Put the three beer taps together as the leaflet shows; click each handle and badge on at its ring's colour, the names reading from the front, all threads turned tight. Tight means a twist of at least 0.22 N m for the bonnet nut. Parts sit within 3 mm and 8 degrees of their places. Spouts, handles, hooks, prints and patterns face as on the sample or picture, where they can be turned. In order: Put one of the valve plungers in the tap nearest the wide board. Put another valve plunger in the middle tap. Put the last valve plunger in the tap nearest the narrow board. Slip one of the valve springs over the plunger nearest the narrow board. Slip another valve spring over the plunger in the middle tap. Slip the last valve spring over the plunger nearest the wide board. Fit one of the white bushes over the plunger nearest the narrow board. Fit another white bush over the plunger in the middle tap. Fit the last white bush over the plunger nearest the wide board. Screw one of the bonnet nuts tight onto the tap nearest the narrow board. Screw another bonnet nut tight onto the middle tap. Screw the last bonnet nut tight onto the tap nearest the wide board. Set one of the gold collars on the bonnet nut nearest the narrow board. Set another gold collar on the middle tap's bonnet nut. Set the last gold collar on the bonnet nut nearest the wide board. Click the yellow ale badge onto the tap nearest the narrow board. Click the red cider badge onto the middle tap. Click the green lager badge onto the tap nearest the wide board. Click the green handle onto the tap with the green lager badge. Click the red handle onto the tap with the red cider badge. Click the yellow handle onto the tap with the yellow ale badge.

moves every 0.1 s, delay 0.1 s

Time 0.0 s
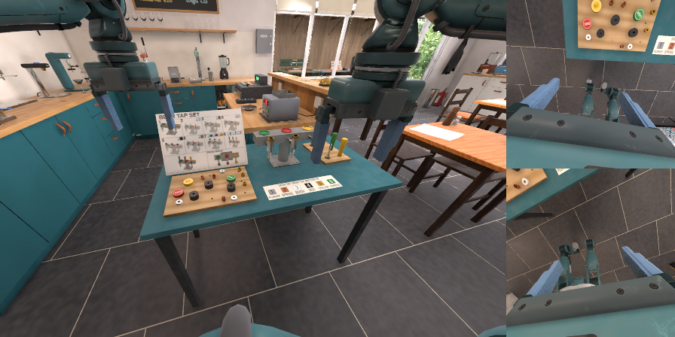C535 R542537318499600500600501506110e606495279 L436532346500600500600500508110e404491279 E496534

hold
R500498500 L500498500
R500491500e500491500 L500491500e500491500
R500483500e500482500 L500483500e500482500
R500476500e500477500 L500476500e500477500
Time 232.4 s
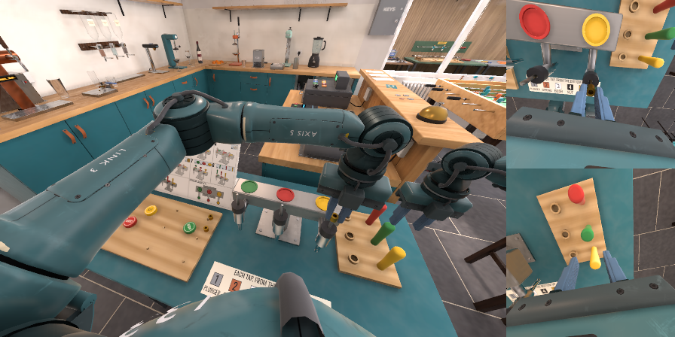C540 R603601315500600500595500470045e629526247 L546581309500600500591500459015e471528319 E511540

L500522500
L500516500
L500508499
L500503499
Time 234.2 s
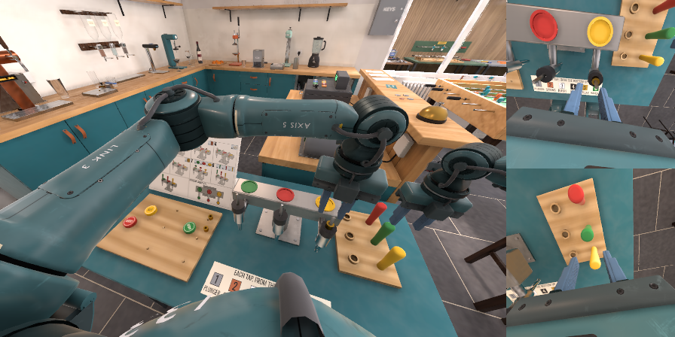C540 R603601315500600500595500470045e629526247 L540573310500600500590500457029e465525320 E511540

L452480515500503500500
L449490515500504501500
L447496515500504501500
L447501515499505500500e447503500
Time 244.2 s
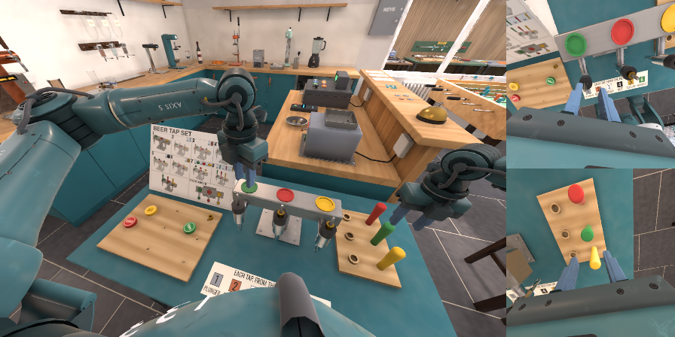C540 R603601315500600500595500470045e629526247 L489573331503600503572499431029e414530318 E511540

L457524522502500499500
L459528520502500499500
L462532519502500499500
L466538517501500499500
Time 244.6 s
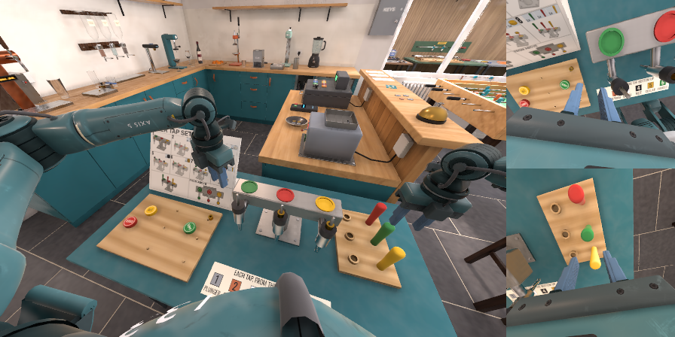C540 R603601315500600500595500470045e629526247 L471585341505600505572500430029e399536310 E511540

L471543515501500499500
L476546512502500498500e486515487
L481549509e490513490
L486551507502500499500
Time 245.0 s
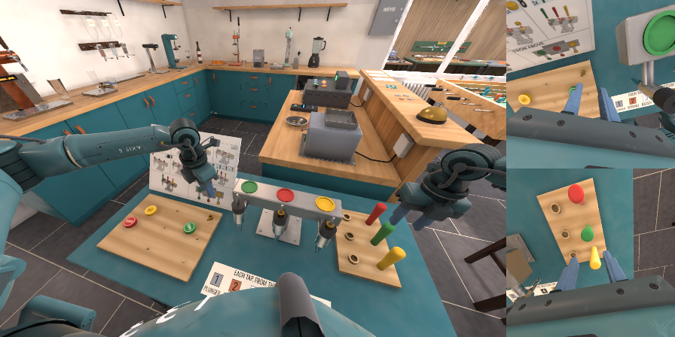C540 R603601315500600500595500470045e629526247 L461602346507600507572500430029e393542305 E511540

L491552505
L494547503501500499500
L497539501
L499525500
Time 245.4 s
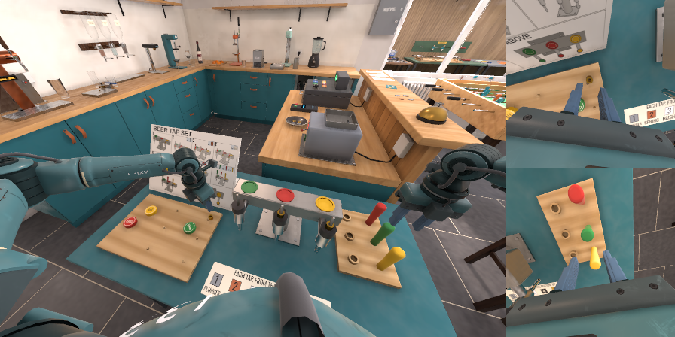C540 R603601315500600500595500470045e629526247 L457625348508599508572500430029e392550303 E511540

L500511500
hold
hold
L501507500
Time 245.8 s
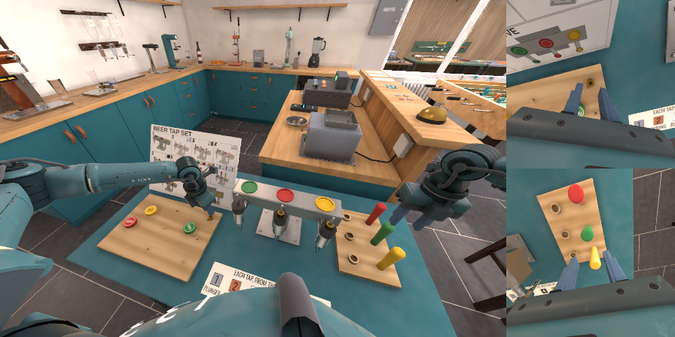C540 R603601315500600500595500470045e629526247 L457628348508599508572500430029e393552303 E511540

L501515500
L501520500
L500519500
L500517500
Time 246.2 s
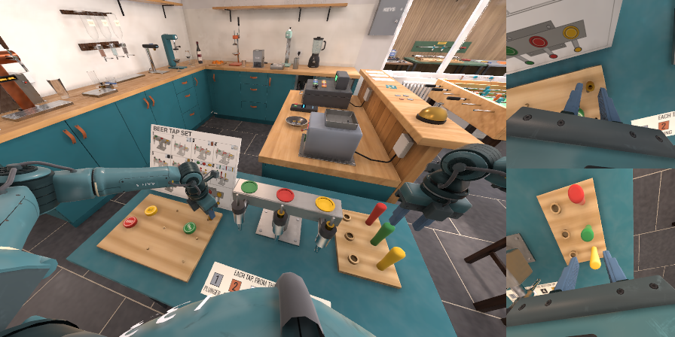C540 R603601315500600500595500470045e629526247 L457635348508599508572500430029e394555304 E511540

L500513500
L500508500
hold
hold
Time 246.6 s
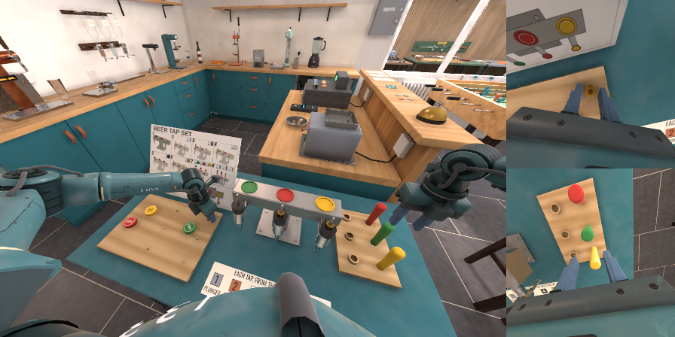C540 R603601315500600500595500470045e629526247 L457639348508599508572500430029e395556304 E511540

L500499500500499500470
hold
L500500500
hold
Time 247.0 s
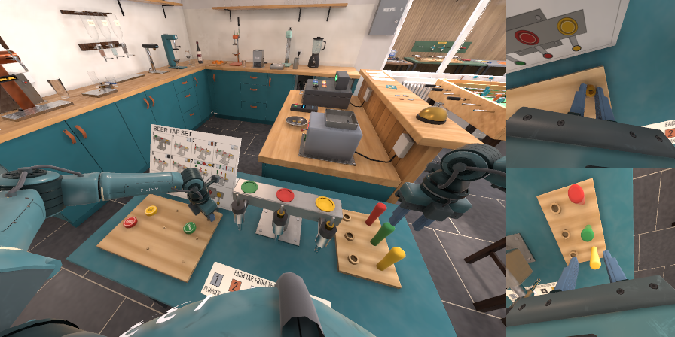C540 R603601315500600500595500470045e629526247 L457639348508599508572500431016e395556304 E511540

hold
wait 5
L500491500
L500478500
L501464500
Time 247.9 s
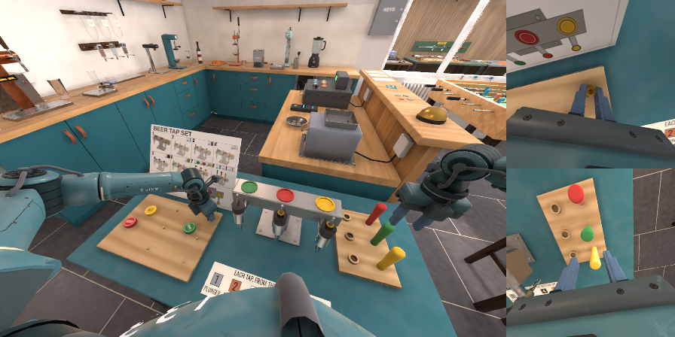C540 R603601315500600500595500470045e629526247 L457636348508599508572500431016e394555304 E511540

L503455498
L506451496
L509451494
L513452492500501500500e499480503
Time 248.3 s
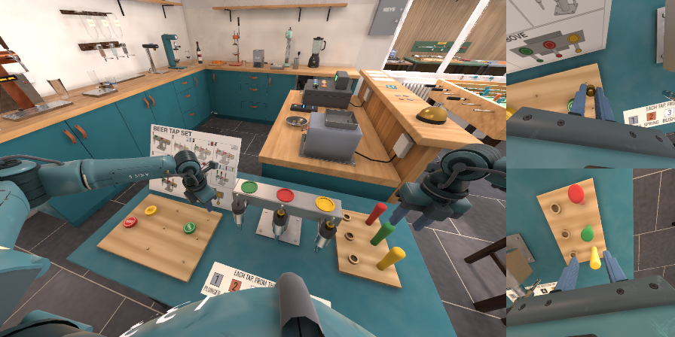C540 R603601315500600500595500470045e629526247 L459617346508599509572500431016e392548303 E511540

L515453490
L519456487
L523459484
L526461482
